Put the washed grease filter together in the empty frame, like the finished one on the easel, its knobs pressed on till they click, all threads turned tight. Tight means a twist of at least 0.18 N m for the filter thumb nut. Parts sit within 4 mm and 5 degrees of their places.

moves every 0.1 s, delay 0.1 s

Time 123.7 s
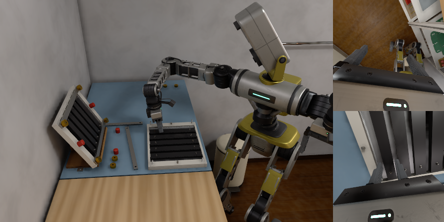C532 R494694520520598501505500400034e505642588 L627652417500600500429500571110e693625415

R476481467501532504500
R471495462502537505500e486504468
R470500461503538506500e486501463
R470500461503539506500e488501461
R470500461503539505500
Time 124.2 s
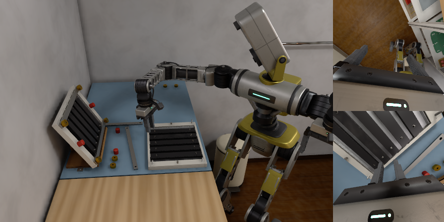C532 R481685503511599495450501413028e499644573 L627652417500600500429500571110e693626415

R471501463504538504500
R472501464504537504500
R477502470504532503500
R483503479503523502500
R489504488502514502500
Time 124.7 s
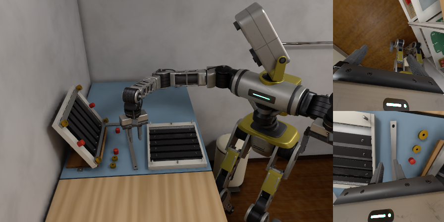C532 R467685484502600499407501464028e495644550 L627652417500600500429500571110e693626415

hold
hold
R500500500
hold
R500505500
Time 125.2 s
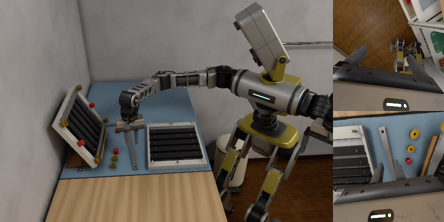C532 R464686481500600500403500476028e495644545 L627652417500600500429500571110e693626415

R500514500
R500525500
R500534500
R500534500
R500527500
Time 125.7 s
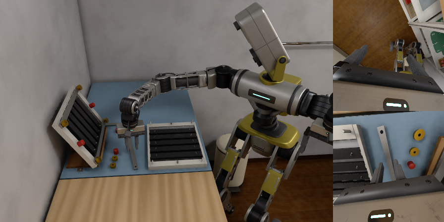C532 R464696481500600500403500475028e495648545 L627652417500600500429500571110e693626415

R500517500
hold
hold
hold
R500500499500500500472
